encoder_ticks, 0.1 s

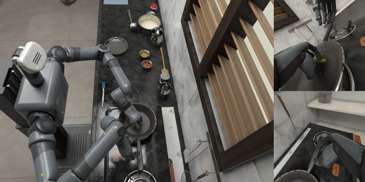R joints 53 90 -39 123 -115 95 -35, 515 -281 252, 51 23 -83, 7 -97 -23, 35, tips 17 21 123, 26 73 125, 6 72 125, -15 73 120. L joints 56 39 -57 103 -138 41 -150, 532 -130 149, 26 -30 -92, -61 68 -40, 2, tips 17 -31 107, 25 -55 109, 6 -45 63, -14 -43 56. Torso joints 655. Camera 456 -570 1276, 7 52 -85, 100 -6 5
2654,3074,1606,3451,740,3127,1647,35,17,21,123,26,73,125,6,72,125,-15,73,120,2691,2487,1404,3221,482,2520,345,2,17,-31,107,25,-55,109,6,-45,63,-14,-43,56,655

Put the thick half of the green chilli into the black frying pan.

2654,3073,1605,3451,739,3127,1647,35,17,21,123,26,73,125,6,73,125,-15,73,120,2692,2493,1406,3226,487,2521,345,13,17,-23,107,26,-66,108,6,-45,67,-14,-42,60,655
